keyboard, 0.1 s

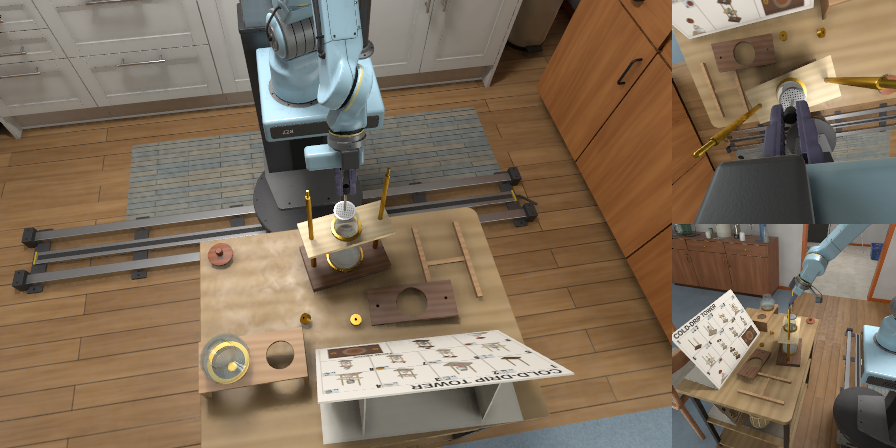R 29 711 489, 6 89 -45, -99 0 -14, 13. Base. Camera 1742, 0 87 50, 100 0 0

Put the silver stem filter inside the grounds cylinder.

> d1 f3 x5
